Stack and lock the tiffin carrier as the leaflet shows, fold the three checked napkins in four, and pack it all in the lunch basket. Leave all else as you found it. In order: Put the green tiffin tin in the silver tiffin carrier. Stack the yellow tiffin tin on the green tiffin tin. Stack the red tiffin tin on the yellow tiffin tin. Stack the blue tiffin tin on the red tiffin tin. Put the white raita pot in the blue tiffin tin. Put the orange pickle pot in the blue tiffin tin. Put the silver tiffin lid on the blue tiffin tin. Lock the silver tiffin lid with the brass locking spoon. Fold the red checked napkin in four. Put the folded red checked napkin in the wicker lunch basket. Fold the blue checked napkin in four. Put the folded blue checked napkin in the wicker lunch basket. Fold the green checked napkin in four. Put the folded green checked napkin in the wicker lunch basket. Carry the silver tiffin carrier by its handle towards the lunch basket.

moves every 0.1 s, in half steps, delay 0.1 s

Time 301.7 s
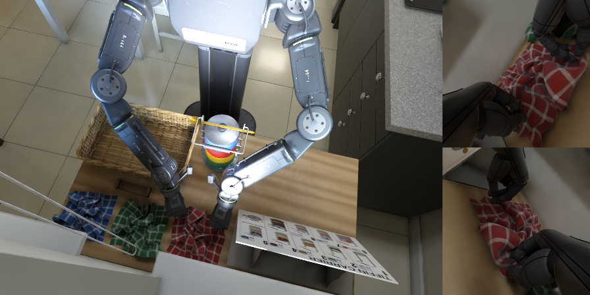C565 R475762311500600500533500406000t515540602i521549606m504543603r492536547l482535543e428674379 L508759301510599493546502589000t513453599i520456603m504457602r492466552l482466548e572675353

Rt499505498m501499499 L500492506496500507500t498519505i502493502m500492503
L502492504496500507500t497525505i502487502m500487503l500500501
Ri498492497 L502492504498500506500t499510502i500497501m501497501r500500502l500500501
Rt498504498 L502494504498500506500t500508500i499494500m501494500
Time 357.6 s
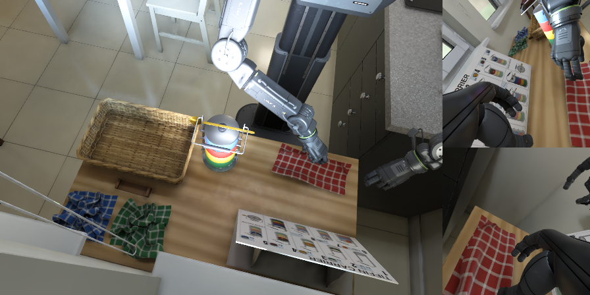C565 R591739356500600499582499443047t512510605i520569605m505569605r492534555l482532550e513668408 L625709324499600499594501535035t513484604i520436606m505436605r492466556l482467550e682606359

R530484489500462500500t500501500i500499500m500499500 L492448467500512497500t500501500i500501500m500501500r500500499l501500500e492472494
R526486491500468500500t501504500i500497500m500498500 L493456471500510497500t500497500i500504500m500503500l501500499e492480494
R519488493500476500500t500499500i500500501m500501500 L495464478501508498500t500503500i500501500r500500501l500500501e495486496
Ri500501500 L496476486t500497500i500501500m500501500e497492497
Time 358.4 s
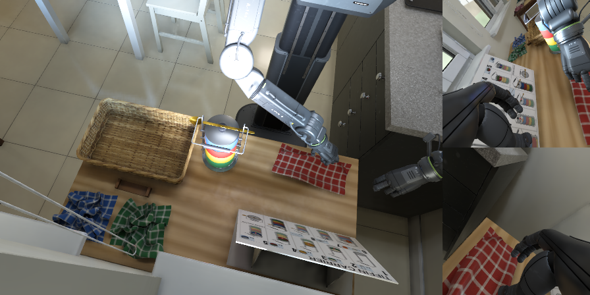C565 R597736354500600500594499465044t513512605i520568605m505568605r492534555l482533550e517661394 L624699317500600500596500526030t513482604i520439605m505439605r492466555l482467550e680600357

hold
R500508503e503508500 L499508502e498512499
R500524503e503524500 L499524502e498528499
R500544503e503542500 L499542502e498546499
R499558502e506552500 L497556503e498560499
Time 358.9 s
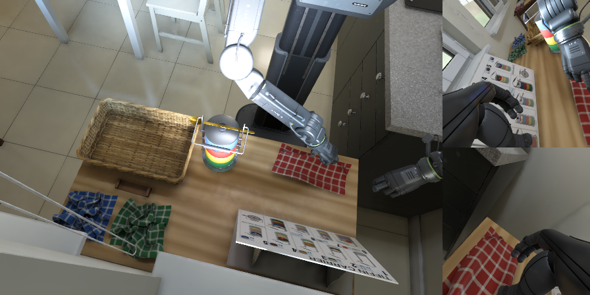C565 R597738354500600500594499465044t513511605i520568605m505568605r492534555l482533550e517662394 L624700317500600500596500526030t513482604i520440605m505440605r492466555l482467550e680601357

R499562502e506554500 L497562503e497564497
R499556502e503554500 L497558503e498560499
R497550503e500552500 L500550503e498554499
R497540503e496548499 L500538503e500544500
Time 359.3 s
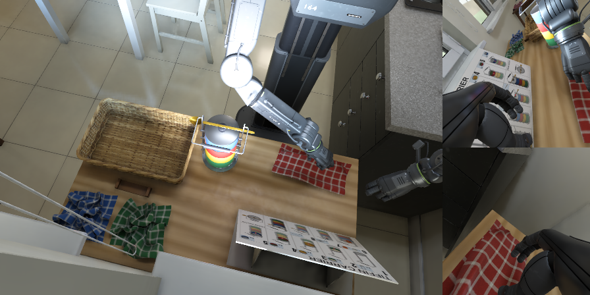C565 R597748354501600500594499465044t513511605i520568605m505568605r492534555l482533550e517672394 L624711317500600500596500526030t513482604i520440605m505440605r492466555l482467550e680611357

Re494534498 L499522504
L497508503
hold
R500500503
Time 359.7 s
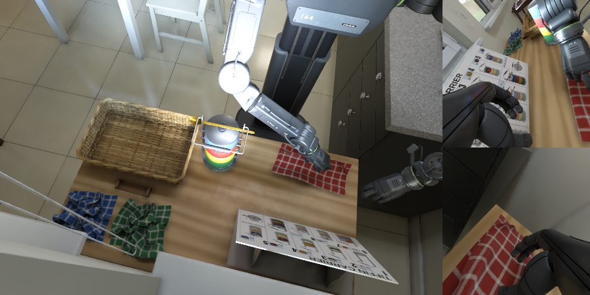C565 R597753354500600500594499465044t513511605i520568605m505568605r492534555l482533550e516678394 L624716317500600500596500526030t513482604i520440605m505440605r492466555l482467550e680617357

hold
hold
R499510504
R499520504
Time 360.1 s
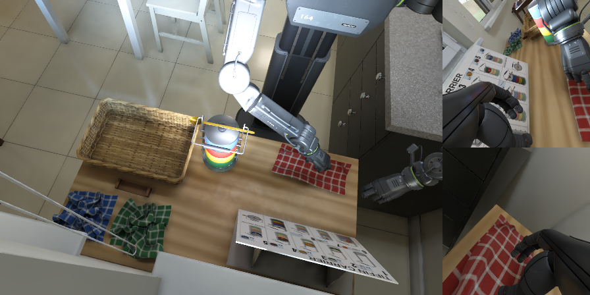C565 R597754354500600500594499465044t513511605i520568605m505568605r492534555l482533550e517678394 L624716317500600500596500526030t513482604i520440605m505440605r492466555l482467550e680617357

R499528504500500497500
R499528502
R499530502
R499528504
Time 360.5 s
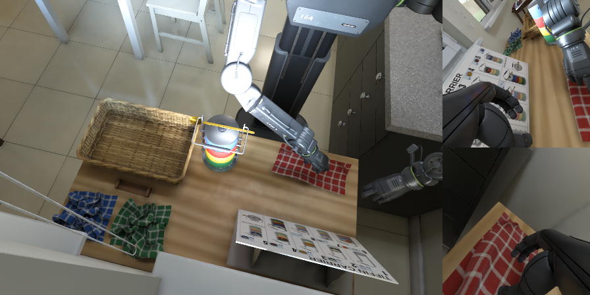C565 R597758354501600500594499465044t513511605i520568605m505568605r492534555l482533550e519679395 L624716317500600500596500526030t513482604i520440605m505440605r492466555l482467550e680617357

R499524504
R499518504
R500512503
R499508502
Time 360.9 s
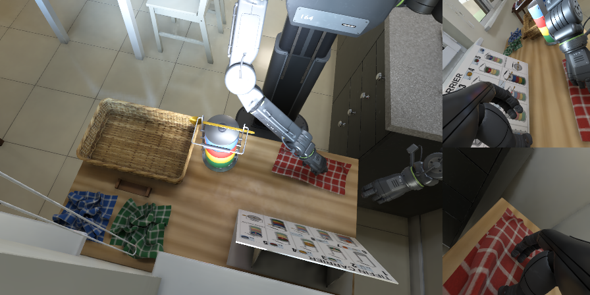C565 R598762354502600500594498465044t513511605i520568605m505568605r492534555l482533550e521680395 L624716317500600500596500526030t513482604i520440605m505440605r492466555l482467550e680617357

R499504502
R499502502
hold
hold
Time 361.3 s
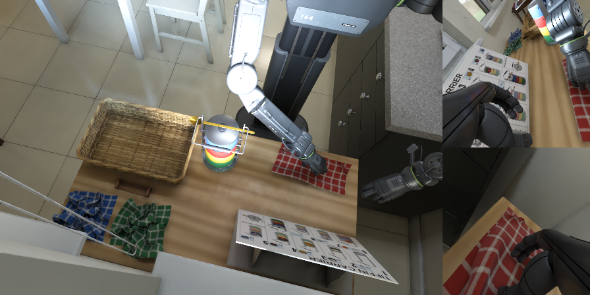C565 R598763354502600500594498465044t513511605i520568605m505568605r492534555l482533550e522680395 L624716317500600500596500526030t513482604i520440605m505440605r492466555l482467550e680617357

R497502503500500503500
R497504503502500504500t500502500i500498500m500498500
Rt500506500
R497502503500500503500t500511499i499495500m500495500r500500498l500500498
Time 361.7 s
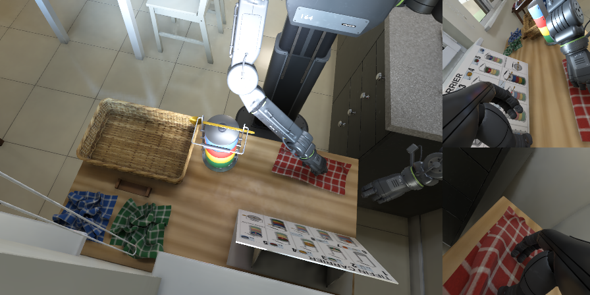C565 R598763354500600500594500465044t513511605i520568605m505568605r492534555l482533550e523680395 L624716317500600500596500526030t513482604i520440605m505440605r492466555l482467550e680617357

Rt501515498i499493499m500493499l501500498
Ri499492499m500493499r500500497
Rt500505499l501500498
R496502502t499500500i500496500
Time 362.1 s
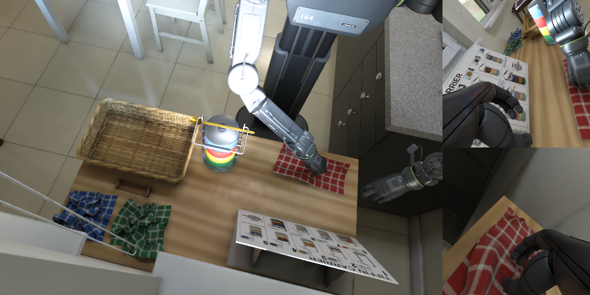C565 R598764354499600500594501465025t513524603i519562605m505561604r492534553l482533548e523680395 L624716317500600500596500526030t513482604i520440605m505440605r492466555l482467550e680617357

Rt499497501i501499501m500500501
Rt500493501i501502501m500503501r500500502l500500501
Rt500491501i501503500m500504501l500500503
Rt500492501i500504500
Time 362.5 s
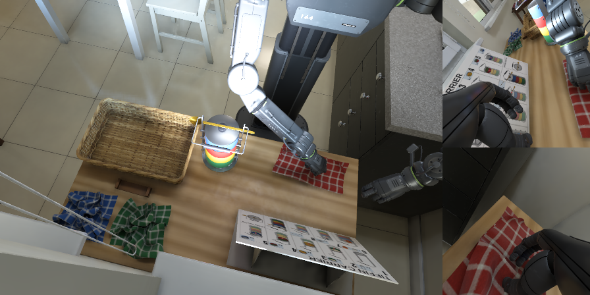C565 R598764354500600500594501465027t513521604i520560605m505561605r492534553l482533547e523680395 L624716317500600500596500526030t513482604i520440605m505440605r492466555l482467550e680617357

Rr500500502
Rt500499501i500502501m500501501
hold
Rt500502500i500499501m500499501
Rt500505499i500499500m500499500
Rt501510498i500496499m500496499r500500498l500500499
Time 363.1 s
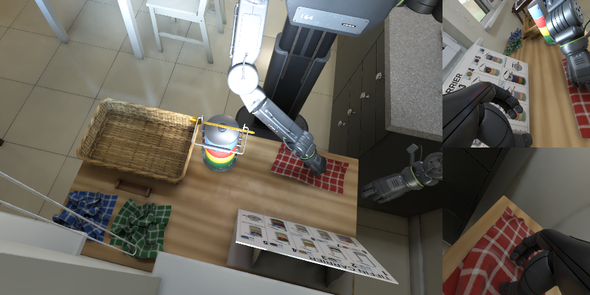C565 R598763354499600500594501465031t513517605i520561606m505561605r492534555l482533550e523680395 L624716317500600500596500526030t513482604i520440605m505440605r492466555l482467550e680617357

Rt501514497i500494499m500494498l500500498
Rr500500497
R497502503t500508498i500495499m500496499l501500498
Ri500496499m500497500r500500498l501500498
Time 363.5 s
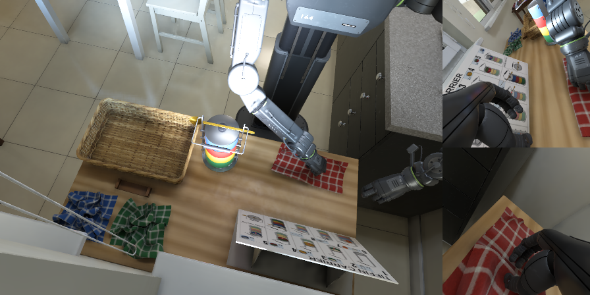C565 R598764354499600500594501465014t514529602i520557605m505556604r492534553l482533548e523680395 L624716317500600500596500526030t513482604i520440605m505440605r492466555l482467550e680617357

Rt500503500i499496500m500497500r500500498
Rt500503500i499497500m500497500r500500498l500500498
Rt500503500i500497500m500497500r500500498l500500498
Rt500504499i500496499m500497499r500500498
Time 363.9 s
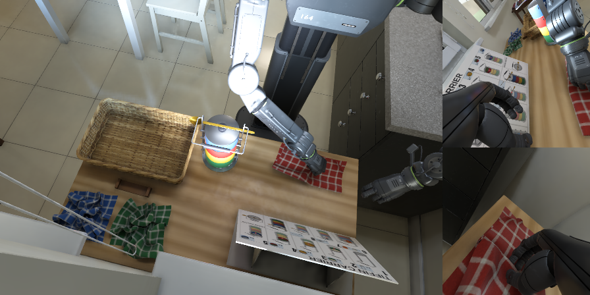C565 R598764354499600500594501465005t514534602i519552604m505552603r492533550l483533546e523680395 L624716317500600500596500526030t513482604i520440605m505440605r492466555l482467550e680617357

Rm500497499r500501498l500500498
Rt500503499i500497500m500497500
Ri500497500l500501499
Rt500503499m500498500r499501499
Rt500504499i500497499m500498499
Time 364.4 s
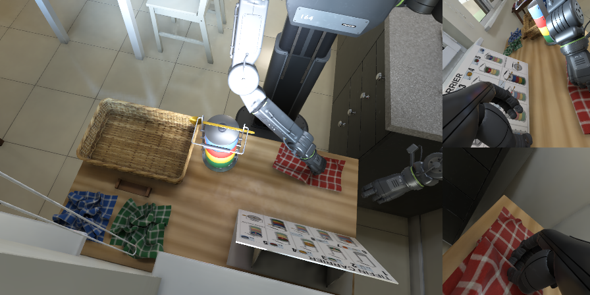C565 R598764354499600500594501465000t513536601i519549604m505548604r492534548l482534543e523680395 L624716317500600500596500526030t513482604i520440605m505440605r492466555l482467550e680617357

Rm500498499l500501499
Rr500501499
Ri499497500
Rm500497499
Rt501505498i499496499r500501500
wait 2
R497496503
R497490503
R499480502
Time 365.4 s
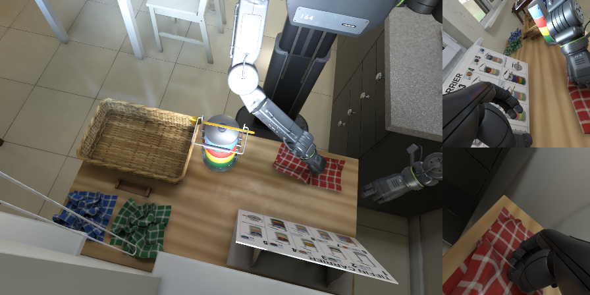C565 R598764354499600501594501465000t514537602i519548604m505548603r492536547l482535542e523680395 L624716317500600500596500526030t513482604i520440605m505440605r492466555l482467550e680617357

R499472502
R500466503
R500466503
R500466503
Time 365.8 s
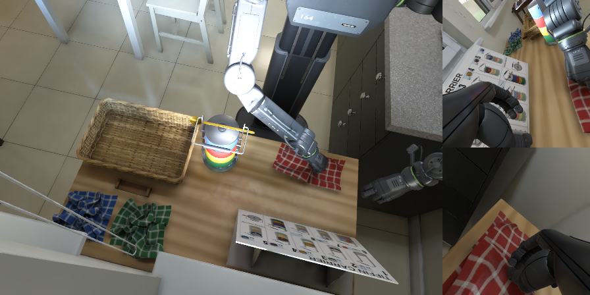C565 R598758354499600500594501465000t514537601i519548604m505547603r492536547l482535542e520679395 L624716317500600500596500526030t513482604i520440605m505440605r492466555l482467550e680617357

R499468502
R499468502
R499468502
R500472503
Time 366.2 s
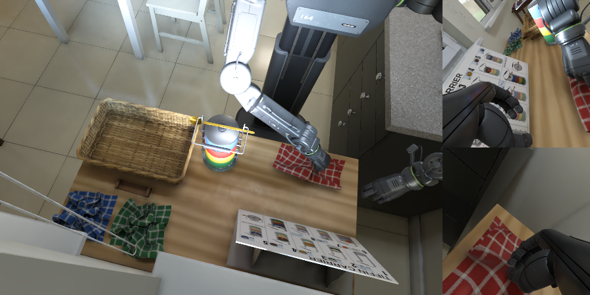C565 R598753354499600500594501465000t514537601i519548604m505547603r492536547l482535542e518679394 L624716317500600500596500526030t513482604i520440605m505440605r492466555l482467550e680617357

R500478503
hold
hold
hold
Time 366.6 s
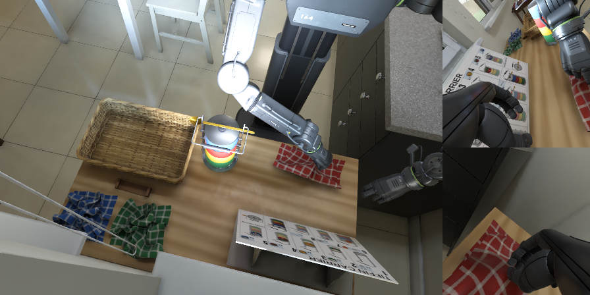C565 R598750354499600500594501465000t514537601i519548604m505547603r492536547l482535542e516678394 L624716317500600500596500526030t513482604i520440605m505440605r492466555l482467550e680617357

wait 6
R499504502
R499510502
R497518503
R499524504
R497530503
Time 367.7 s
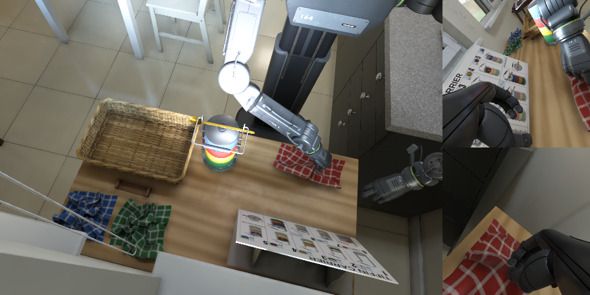C565 R598752354499600501594501465000t514537601i519548604m505547603r492536547l482535542e517678394 L624716317500600500596500526030t513482604i520440605m505440605r492466555l482467550e680617357

R499532502498500499500
R499532502
R499530502
R497526503
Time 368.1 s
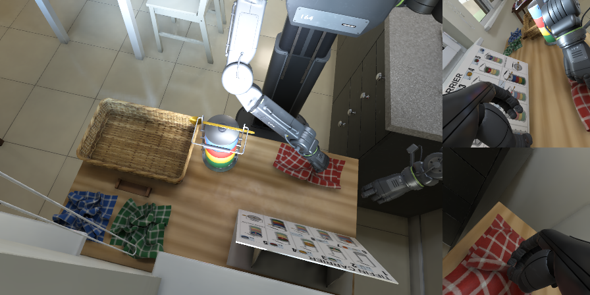C565 R598758354499600500594501465000t514537601i519548604m505547603r492536547l482535542e519679395 L624716317500600500596500526030t513482604i520440605m505440605r492466555l482467550e680617357

R497522503
R500516503
R500512503
R499510502
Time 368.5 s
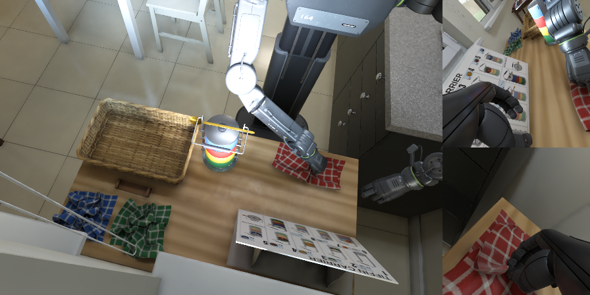C565 R598762354500600500594500465000t514537601i519548604m505547603r492536547l482535542e522680395 L624716317500600500596500526030t513482604i520440605m505440605r492466555l482467550e680617357

R497508503
hold
Rt500504499
hold
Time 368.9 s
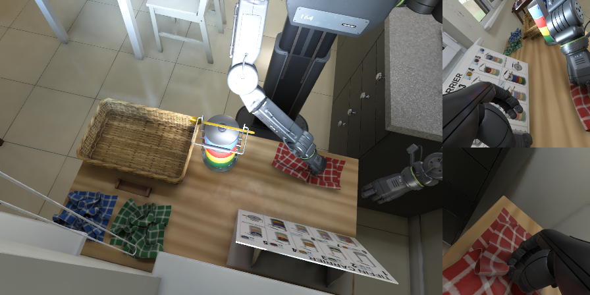C565 R598764354500600500594500465000t514537601i519548604m505547603r492536547l482535542e523681396 L624716317500600500596500526030t513482604i520440605m505440605r492466555l482467550e680617357

Rt500503500
Rt500499500i500499500m499500500r500499501l500500501
Rt499493502i501503501m500503501r500499502l500499503
Rt499487503i501506501m500507502r500498507l501498506
Rt499488502i501507501m500507502l500499504
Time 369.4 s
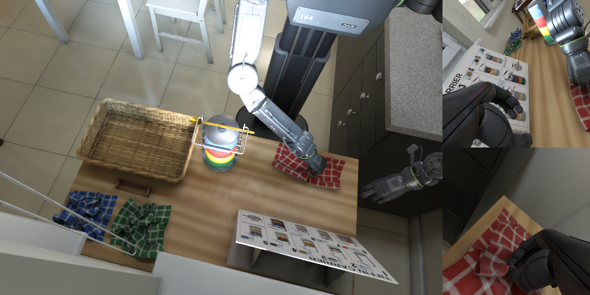C565 R598764354500600500594500465003t513534603i520549604m505549604r492535549l482534544e523681396 L624716317500600500596500526030t513482604i520440605m505440605r492466555l482467550e680617357

Ri500506501
Rt500494501i500504501l500500501
Ri500504500m500502500r500500502l500500501
Rt500496500i500505500m501504500l500500501
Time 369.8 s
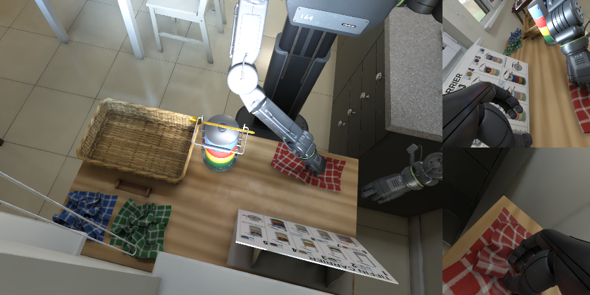C565 R598763354500600500594500465017t512524604i520554605m505554605r492534554l482534548e523681396 L624716317500600500596500526030t513482604i520440605m505440605r492466555l482467550e680617357

Rt500495500i500506500m501505500l500500501
Rm500503500
Rt500496500l501499501
Rt500494500i500505501m500503501
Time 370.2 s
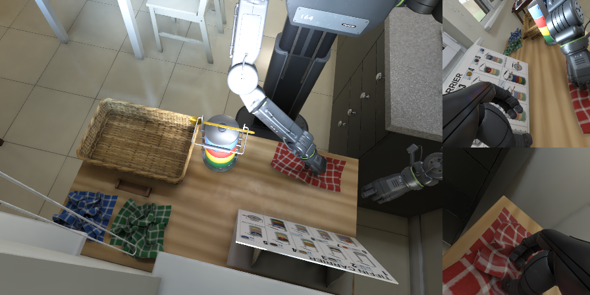C565 R598763354500600500594500465025t512521604i520559605m506558605r492534556l482533549e523681396 L624716317500600500596500526030t513482604i520440605m505440605r492466555l482467550e680617357

Rm500504501
Rt501494500i500506500m500506500
Rt500498500i500506500m500506500
Ri501505500m500505500
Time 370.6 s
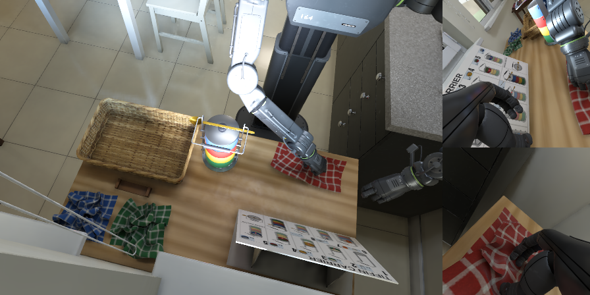C565 R598763354500600500594500465034t512515604i520563606m505561605r492534556l482533550e523681396 L624716317500600500596500526030t513482604i520440605m505440605r492466555l482467550e680617357

Rt500501500m500504500
Rt500498500i501505500m500505500
Rt500498500m500505500
Rt500496500i500506500m500505500
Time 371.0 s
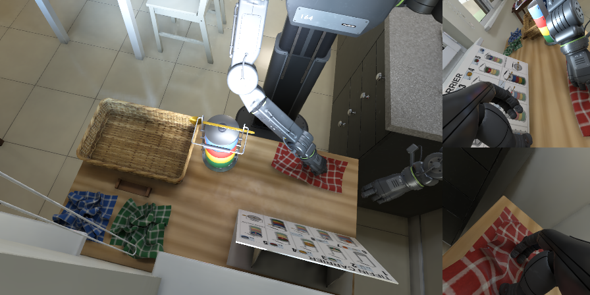C565 R598763354500600500594500465041t513514604i520567605m505567605r492534556l482532550e523681396 L624716317500600500596500526030t513482604i520440605m505440605r492466555l482467550e680617357

Rt500496500i500505500m500505500
Rt500496500i500505499m500505500
Rt500496500i500506499m500505500
Rt500496500m499505500
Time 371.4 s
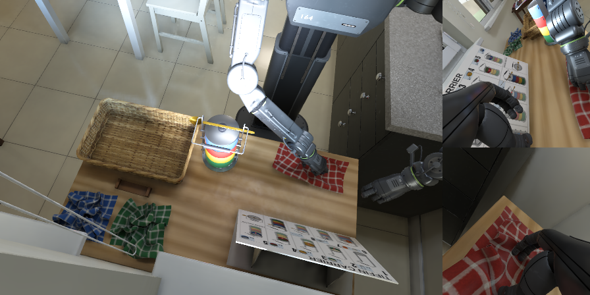C565 R598764354500600500594500465050t512510604i520573605m505572605r492534556l482532550e523681396 L624716317500600500596500526030t513482604i520440605m505440605r492466555l482467550e680617357

Rt500494500i499502500m499507500
Rt500494500i500499501
Rt500495500i500498501m500504501
Ri500500501m500504501
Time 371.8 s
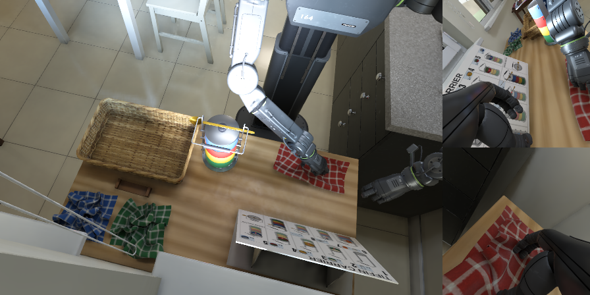C565 R598764354500600500594500465059t512505604i520576605m505577605r492534556l482532550e523681396 L624716317500600500596500526030t513482604i520440605m505440605r492466555l482467550e680617357

R497500503t500497500i500501500m501504501
Rt500495500i500503500m501505500
Rt501493500i500504500m501507500
Rt501493500i500503500
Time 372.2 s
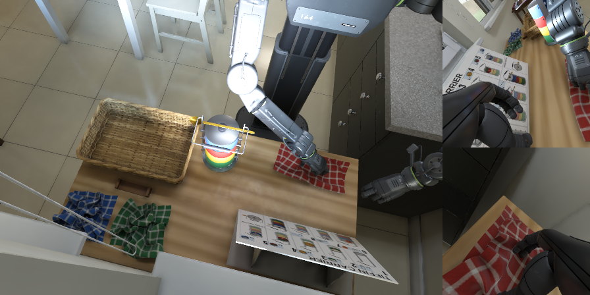C565 R598763354500600500594500465062t512503605i520577605m505578605r492534556l482532550e523681396 L624716317500600500596500526030t513482604i520440605m505440605r492466555l482467550e680617357

Rt501493499
Rt500493499i500503500m500506500
Rt500494499
Rt500497500i500503500m500506500
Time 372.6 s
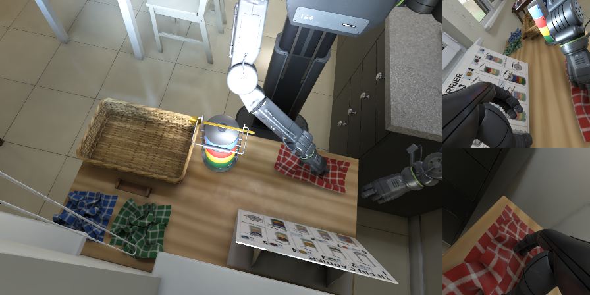C565 R598763354500600500594500465074t513495604i520580605m506583605r492534556l482532550e523681396 L624716317500600500596500526030t513482604i520440605m505440605r492466555l482467550e680617357

Rt500501501
R499498502t500503501m500502500
R499490502t500503501m500501500
R499480502t500508502i500497501m500496501r500500499e489490491
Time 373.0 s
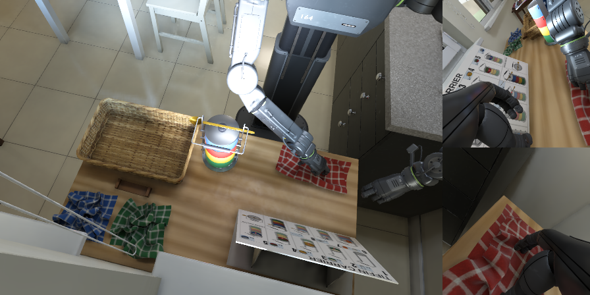C565 R598764354500600500594500465080t513493604i520584605m506588605r492534556l482532550e523681396 L624716317500600500596500526030t513482604i520440605m505440605r492466555l482467550e680617357

R499474502t500512502i499494501m500493501r500500497l500500498
R497472503t500513502i499493501m500492501
Rt500509501l501500498
Rt500490498i500506499m500502499r500500502l500500501
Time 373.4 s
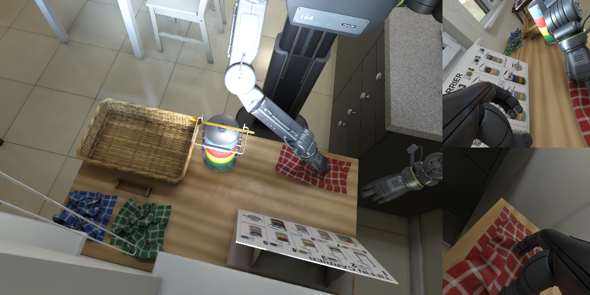C565 R598760354500600500594500465063t513505607i519578606m506582606r492534554l482533548e520679395 L624716317500600500596500526030t513482604i520440605m505440605r492466555l482467550e680617357

R499496502r500500502
hold
Rt500496499r500500501l500500501
R499498504t500501499i500498500m500498500 L499500504
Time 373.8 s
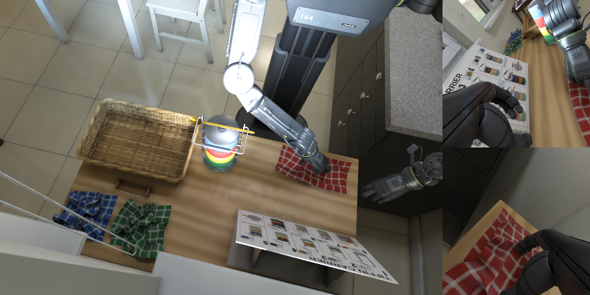C565 R598759354500600500594500465075t513496605i519583606m506584605r492534555l482533549e520679394 L624716317500600500596500526030t513482604i520440605m505440605r492466555l482467550e680617357

R496490507501506498500t500503500i500499500 L500508513500498500500
R492480512501512498500t500508501i500496500m500495500r500500498l500501499 L501518524500494500500
R489470519501520498500t500503500r499500500l500500501 L502532538500490500500
R483464523500526500500t500503500i501496500m500495500r500500501l500500501 L504544551500488500500
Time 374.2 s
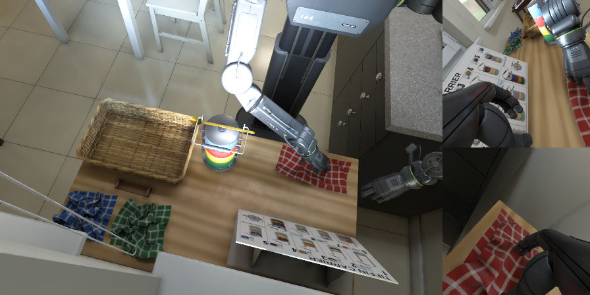C565 R597758355500600501593500462070t513499605i519581606m506581605r492534555l482533549e518680396 L624717318500600500596500528030t513482604i520440605m505440605r492466555l482467550e681618357

R481466526498532499500t500501499i501496500m500495500r500500501 L505550556500486500500
R478474526498534499500t500502500i500496500m500495500 L505552559500484500500
R477484528500534500500t500503500i500496500m500495500 L504554561499484502500
R477490528500534500500t500504500i500496500m500495500 L504554561499484502500
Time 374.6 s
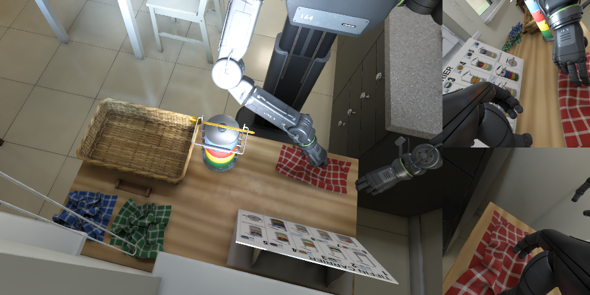C565 R594752359501600501585500447061t513502605i520576606m506575605r492534556l482533550e512684404 L625726327500600500594500535030t513482604i520440605m505440605r492466555l482467550e683623359

R477494528499534502500i500496500m500495500 L502550559500486500500t500496500i500502500m500502500l500500499
R475496529499534502500t500505500i500496500m500495500 L502546557500486500500t500499500i500501500m500501500
R475496529499534502500i500496500m500495500 L499544554500486500500t500497500i500502500m500501500
R474498531500536500500t500506500i500494500m500495500 L497542553500486500500t499500500i500501500l501500500
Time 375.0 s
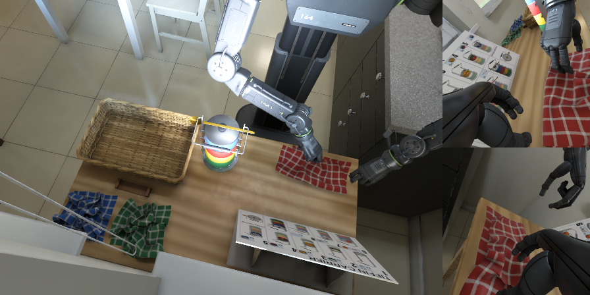C565 R590751363500600501572500431051t513506605i520571606m506569605r492534556l482533550e510688414 L625735337500600500590500544027t513480604i520441605m505441605r492466555l482467550e686631363

R474498531500536500500t500509500m500495500 L497542553500486500500t500497500i500502500m500502500
R474498531500534500500t500506500i500495500m500495500 L497540553500488500500t500500501i500501500m500501500
R475498529499534502500i500495500m500495500e500512550 L497540553500488500500t500497500i500502500m500502500
R477498528499532502500t500504500i500494500m500495500e503510547 L497540550499488502500t500499500i500501500m500500501
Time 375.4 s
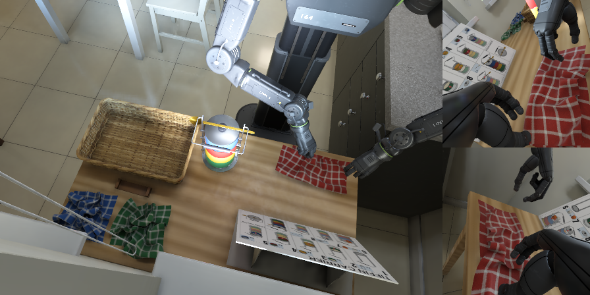C565 R586750368501600501556500417037t513515605i520565606m506563605r492534556l482533550e509691425 L625743346500600500586500551024t513479604i520442605m505442605r492466555l482467550e688639367

R482498524500528500500t500504500i500494500 L498534543499488502500t500501500i500499500
R486498520500522500500t500505500 L497526534500490500500t500501500i500499500
R491498514t500504499i500497499m500498499l501500499 L498514521t500501500m500500499
Rt500508498i499495499m500496499r500500498l501500498 L498506512
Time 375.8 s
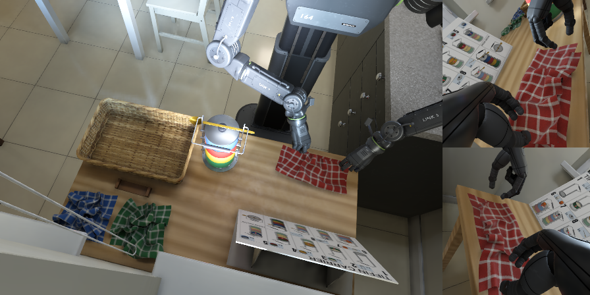C565 R583750372501600501540500408027t513519605i520558606m506558605r492534556l482533550e509693433 L625749353500600500582500557024t513479605i520442605m505442606r492466555l482467550e689646371

Rt499501500i500501500m500501500r500500499l501500500
Ri500502501m500502501r500500501l500500501
Rr500500501l500500501
Rt500499500 L499500502
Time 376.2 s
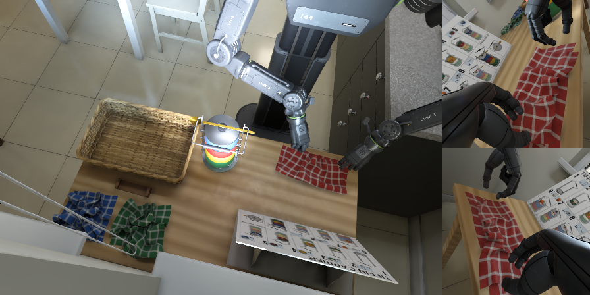C565 R582750373501600501538500408022t513522604i520557605m506557605r492534555l483533550e510693434 L625750354500600500582500558024t513479604i520442605m505442605r492466555l482467550e689646371

R500504503 L497506503
R503512503500496500500t500499500 L497512503t500501500
R506520502497494500500 L496520505497502500500
R509526502497492500500 L495526506i500499500
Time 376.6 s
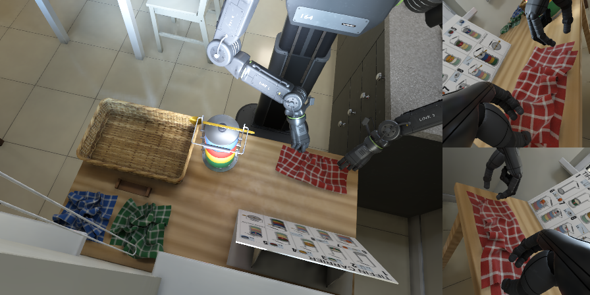C565 R583751373500600501539500408025t512521604i520558606m506558605r492534556l482533550e510693434 L625752354500600500582500558024t513479604i520442605m505442605r492466555l482467550e688647371

R510530503497490500500 L495532506
R510530503498490499500 L495532509499502502500m500499500
R510530503498490499500 L496530507
R509530505498490499500 L495528506
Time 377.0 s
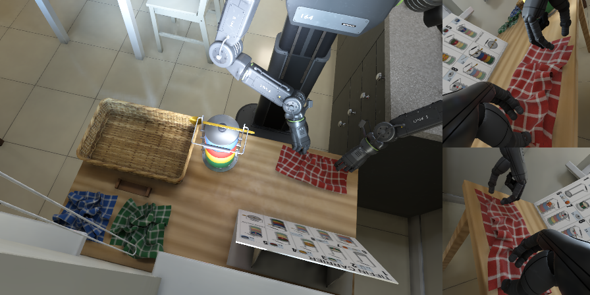C565 R585757373500600499545499411025t512521605i520558606m506558605r492534556l482533550e512694433 L624758355499600499582501557025t512480604i520441605m505442605r492466555l482467550e686653373

R507526504498492499500 L496522505
R506520502498494499500 L496518505
R503516503500496500500 L497514503499500502500
R500514503 L497512503
